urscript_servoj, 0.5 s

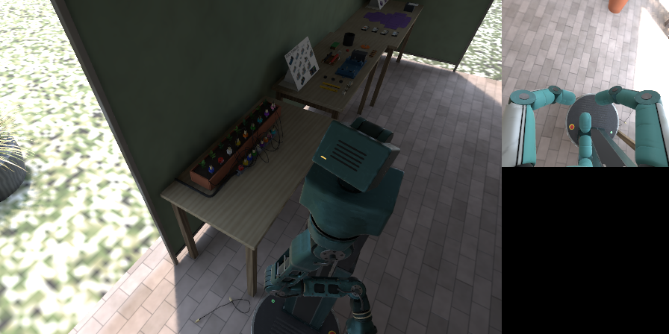R joints -114 -27 122 -56 -75 -146, 175 196 960, 57 0 -82, -26 -95 -18, 33, tips 0 -25 136, 21 12 136, -21 12 136. Torso joints 832. Base. Camera 522 17 2154, -59 -35 -73, -50 87 -1
servoj([-1.9960, -0.4654, 2.1336, -0.9791, -1.3157, -2.5402])
rq_move(198)
set_thumb([0.000, -0.025, 0.136])
set_index([0.021, 0.012, 0.136])
set_middle([-0.021, 0.012, 0.136])
set_torso([0.832])
set_base([0.000, 0.000, 0.0000])

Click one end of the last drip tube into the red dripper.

servoj([-1.9775, -0.4699, 2.1355, -0.9737, -1.2987, -2.5474])
rq_move(197)
set_thumb([0.000, -0.026, 0.137])
set_middle([-0.022, 0.012, 0.136])
set_base([0.017, 0.000, -0.0537])
